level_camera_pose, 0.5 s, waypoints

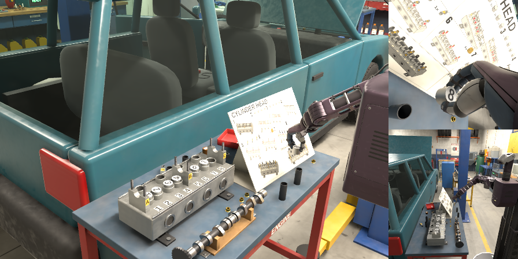R 390 634 1253, 20 97 13, -56 0 83, 23, tips 12 20 104, 20 56 105, 5 55 105, -8 34 49, -18 33 44. Base. Camera 1559, 1 41 91, 100 -2 0
R598658563520597513444500583023t500500500i500500500m500500500r500500500l500500500 B500500500

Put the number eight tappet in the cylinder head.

R596657563520597513443501582008t502515496i499491497m500494498r499502498l500502498
